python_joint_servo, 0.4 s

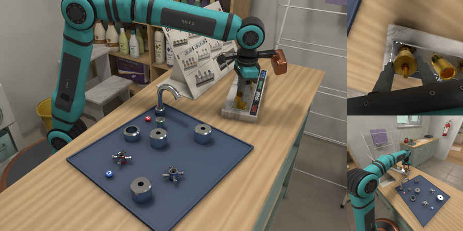R joints 11 14 86 0 80 -19, 785 -137 79, 0 0 -100, -14 99 0, 44. Base. Camera 567 -1078 652, -2 82 -58, 100 2 -1
arm.servo_j([0.189, 0.240, 1.503, 0.002, 1.395, -0.332])
arm.gripper.move(0.044)
base.move(0.000, 0.000, 0.000)

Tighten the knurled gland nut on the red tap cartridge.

arm.servo_j([0.187, 0.239, 1.505, 0.002, 1.393, 0.744])
arm.gripper.move(0.034)
